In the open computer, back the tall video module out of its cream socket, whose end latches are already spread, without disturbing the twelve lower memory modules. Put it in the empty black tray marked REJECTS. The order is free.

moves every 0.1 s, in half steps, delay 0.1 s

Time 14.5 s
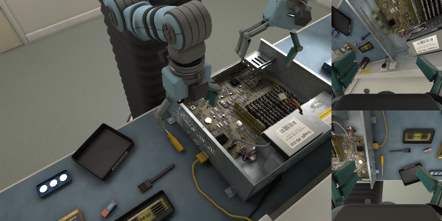C552 R506615335500600500416500446120e475576383 L557610373470590469595530496120e551587438

hold
L500506502500506498500
L501514506498518496500
L501530512493538491500
L504546518491558485483
L506556522490570481500
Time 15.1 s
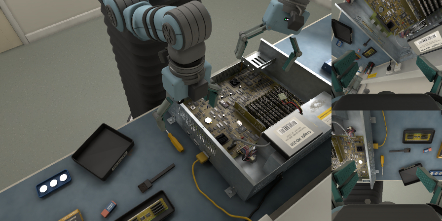C552 R506615335500600500416500446120e475576383 L557615375469591472594525476120e551589439

L506562524488576479466
L506564524488580477500
L506562526488578477476
L506560526488578477500
L506562526488580477468
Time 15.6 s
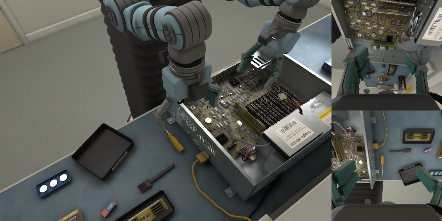C552 R506615335500600500416500446120e475576383 L559634382472595485550501413066e549595442

L504562524490580479500
L506562524488580477466
L506560524488578477500
L506562524488580477500
L506562524488580477500
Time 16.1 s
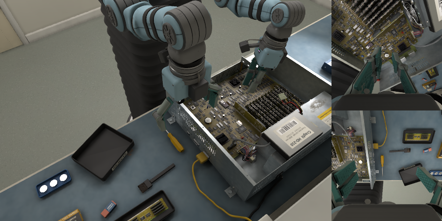C552 R506615335500600500416500446120e475576383 L561649387481598492484488402024e546602445

L506562524488580479500
L506560522490576479500
L505554516490570479500
L503542510491554485500
L500526504495534490500
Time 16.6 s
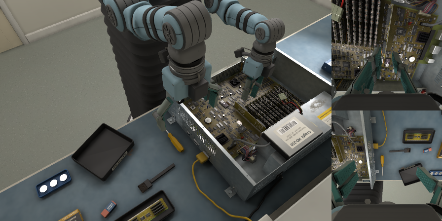C552 R506615335500600500416500446120e475576383 L563665392493599490423488437024e540610452

L500512502497516494500
L500504500
hold
L500500500500500500500
hold
L500500502500500500496
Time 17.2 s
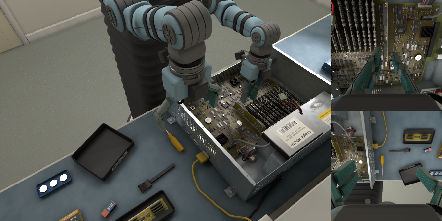C552 R506615335500600500416500446120e475576383 L563668393495599489416490446024e539612453

L498508500
L498524498
L496540498502500502500
L496550500502498502500
L498548500
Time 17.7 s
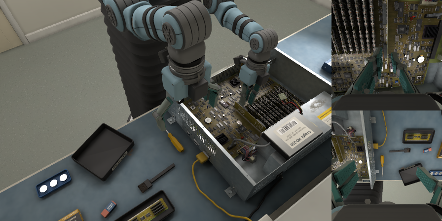C552 R506615335500600500416500446120e475576383 L562674393494599490417490446020e539612453

L500540500
L500528500
L500516500
L500506498
hold
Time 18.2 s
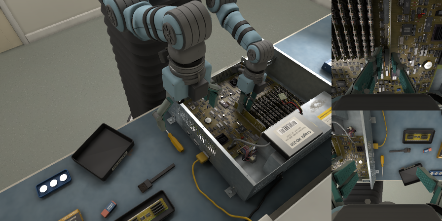C552 R506615335500600500416500446120e475576383 L562683393494599490417490445020e541610452

hold
L500500500500500500480
hold
hold
hold
hold
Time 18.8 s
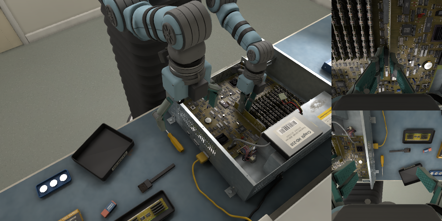C552 R506615335500600500416500446120e475576383 L562683392494599490417490445011e541610451

hold
L500494500
L500488502
L500482502
L500476502
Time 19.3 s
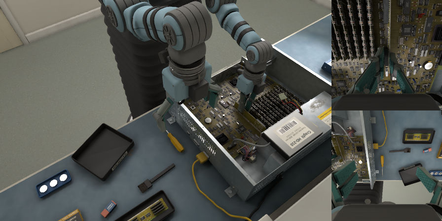C552 R507615335500600500416500446120e475576383 L562683392495599491417491445010e541610452

L498468502
L498474502
L498474500
L500470500
L502466500
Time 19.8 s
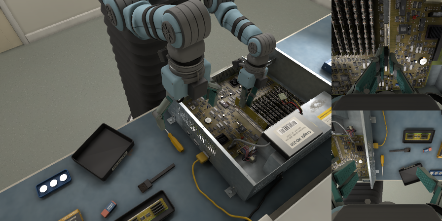C552 R506615336500600500416500446120e475576383 L562676393495599490417490445010e540611453

L500464500
L500468502
L498476502
hold
L500498500
